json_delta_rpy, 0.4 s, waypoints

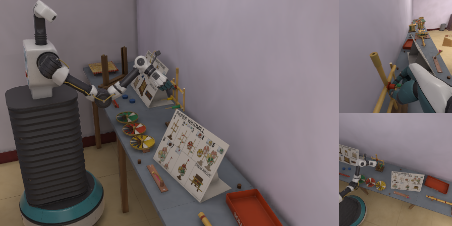R 652 -403 1047, 70 -5 -71, -7 -100 0, 2, tips 16 35 124, 16 61 126, 7 43 68, -10 41 60, -22 40 54. Base. Camera -164 -2173 1917, 36 81 -47, 91 -41 1

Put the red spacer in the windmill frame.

{"arm": {"position": {"x": 2.5, "y": -0.5, "z": 0.3}, "rotation": {"roll": 0.0, "pitch": -0.2, "yaw": 0.0}, "grip": 0.10, "thumb": {"thumb_x": -0.1, "thumb_y": -6.5, "thumb_z": 0.2}, "index": {"index_x": -1.0, "index_y": 5.9, "index_z": 0.3}, "middle": {"middle_x": 0.0, "middle_y": 0.0, "middle_z": 0.1}, "ring": {"ring_x": -0.1, "ring_y": 0.0, "ring_z": 0.1}, "little": {"little_x": 0.4, "little_y": 0.1, "little_z": -0.6}}, "base": {"forward": 0.0, "left": -0.1, "turn_left": 0.0}}
